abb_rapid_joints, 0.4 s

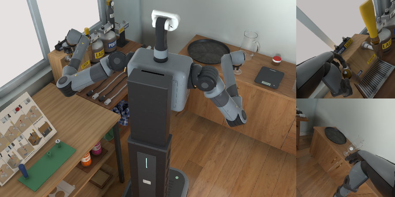R joints -1 37 -1 127 28 -83 22, 511 -325 212, 0 0 -100, 100 0 0, 96, tips 17 -13 122, 29 106 123, 6 107 125, -18 107 121. L joints -44 54 46 122 42 -79 54, 299 658 275, 0 -1 -100, -47 -88 1, 19, tips 17 -22 107, 26 -70 109, 6 -44 75, -13 -40 66. Torso joints 725. Base. Camera -1064 -321 1395, 69 24 -68, 32 -95 -1
T_ROB_R: MoveAbsJ [-0.8,36.9,-1.3,126.8,27.8,-83.1,21.9], vmax, fine, tool0;
T_ROB_R: g_MoveTo 96.0;
T_ROB_R: Set_thumb [16.8,-12.7,121.9];
T_ROB_R: Set_index [29.1,106.0,123.5];
T_ROB_R: Set_middle [5.6,107.0,124.6];
T_ROB_R: Set_ring [-18.0,106.8,121.1];
T_ROB_L: MoveAbsJ [-44.2,53.7,45.6,121.7,41.6,-79.1,54.5], vmax, fine, tool0;
T_ROB_L: g_MoveTo 18.8;
T_ROB_L: Set_thumb [17.4,-22.0,107.1];
T_ROB_L: Set_index [26.1,-70.5,108.9];
T_ROB_L: Set_middle [5.6,-44.0,74.5];
T_ROB_L: Set_ring [-13.1,-40.2,66.1];
Set_torso [724.6];
Set_base [0.0,0.0,0.0];

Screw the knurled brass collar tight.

T_ROB_R: MoveAbsJ [-0.9,36.8,-1.3,126.8,27.8,-83.0,21.8], vmax, fine, tool0;
T_ROB_L: MoveAbsJ [-33.8,63.0,33.9,117.2,34.9,-106.8,98.5], vmax, fine, tool0;
T_ROB_L: g_MoveTo 18.5;
T_ROB_L: Set_thumb [17.4,-22.1,106.9];
T_ROB_L: Set_index [26.3,-69.8,108.8];
T_ROB_L: Set_middle [5.6,-43.9,74.2];
T_ROB_L: Set_ring [-13.1,-40.1,66.8];
